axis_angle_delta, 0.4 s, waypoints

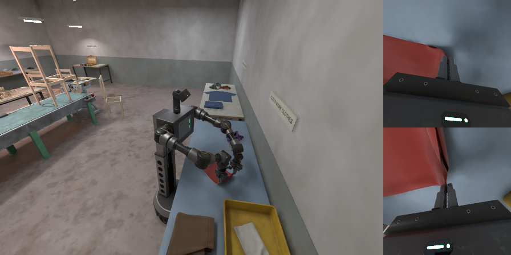R 539 -79 65, 0 0 -100, 89 -45 0, 5. L 621 87 64, 0 0 -100, 89 -45 0, 3. Base. Camera 768 -1068 1180, -41 76 -50, 88 48 2

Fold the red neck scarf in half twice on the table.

right position: -2.8 1.5 3.7; rotation: -0.53 0.85 0.00 0.6; gripper: 0.7
left position: -2.9 1.5 3.7; rotation: -0.08 0.98 -0.16 0.4; gripper: 0.0
